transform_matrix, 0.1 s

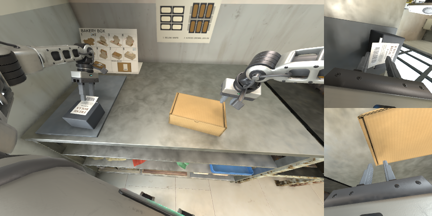R 528 -135 136, 34 1 -94, -2 100 0, 30. L 371 502 105, -55 -9 -83, -82 -14 56, 45. Base. Head 19 49. Camera 114 25 478, 62 21 -75, 32 -95 0
right matrix: -0.939 -0.023 0.344 0.528 -0.022 1.000 0.009 -0.135 -0.344 0.001 -0.939 0.136; gripper: 0.030
left matrix: 0.171 -0.816 -0.552 0.371 -0.985 -0.144 -0.093 0.502 -0.003 0.560 -0.829 0.105; gripper: 0.045
base: 0.000 0.000 0.000
head: 0.331 0.852

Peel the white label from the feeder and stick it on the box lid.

right matrix: -0.939 -0.023 0.344 0.528 -0.021 1.000 0.009 -0.135 -0.344 0.001 -0.939 0.136
left matrix: 0.171 -0.816 -0.552 0.374 -0.985 -0.143 -0.093 0.503 -0.003 0.560 -0.828 0.117
